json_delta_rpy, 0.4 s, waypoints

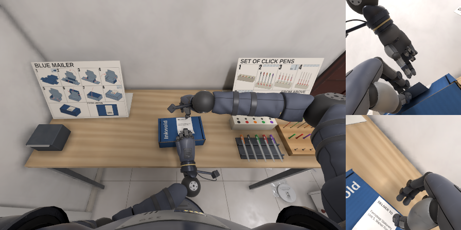R 525 -60 125, 0 0 -100, 97 24 0, 23, tips 15 28 125, 24 66 126, 6 66 125, -10 40 66, -21 39 60. L 439 -63 87, 88 8 -47, -47 -4 -88, 0, tips 15 -41 124, 24 -51 126, 6 -52 125, -10 -43 56, -22 -42 51. Base. Head 0 54. Camera 123 0 671, 58 0 -81, 0 -100 0

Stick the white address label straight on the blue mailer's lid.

{"right": {"position": {"x": -12.2, "y": 2.2, "z": -35.4}, "rotation": {"roll": 0.0, "pitch": 0.0, "yaw": -0.5}, "thumb": {"thumb_x": 0.1, "thumb_y": -0.2, "thumb_z": 0.0}, "index": {"index_x": 0.0, "index_y": -0.1, "index_z": 0.0}, "middle": {"middle_x": -0.1, "middle_y": 0.0, "middle_z": 0.4}, "ring": {"ring_x": 0.0, "ring_y": -0.1, "ring_z": 0.0}, "little": {"little_x": 0.2, "little_y": 0.0, "little_z": 0.0}}, "left": {"position": {"x": 0.1, "y": -0.2, "z": 0.2}, "thumb": {"thumb_x": 1.1, "thumb_y": -12.7, "thumb_z": -5.0}, "index": {"index_x": -2.8, "index_y": 7.6, "index_z": -3.4}, "middle": {"middle_x": -0.7, "middle_y": 6.6, "middle_z": -3.4}, "ring": {"ring_x": -0.1, "ring_y": -0.2, "ring_z": -0.1}, "little": {"little_x": 0.4, "little_y": 0.0, "little_z": -0.1}}}
